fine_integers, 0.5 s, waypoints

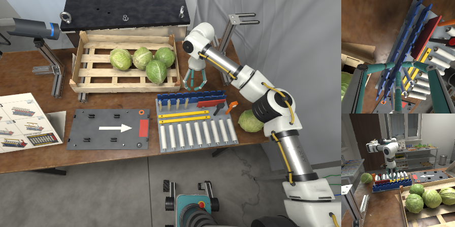R 687 63 129, -18 -1 -98, -98 -5 18, 22, tips 0 -17 199, 15 9 199, -15 9 199. Base. Camera 191 193 868, 41 -2 -91, 2 -100 3
68683,6316,12863,21747,-20706,-1882,2175,0,-1697,19923,1500,858,19914,-1521,882,19943,0,0,0

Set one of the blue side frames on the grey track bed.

68754,6759,7656,22844,-19913,-1336,2155,0,-1693,19891,1525,881,19924,-1463,829,19951,1,2,1
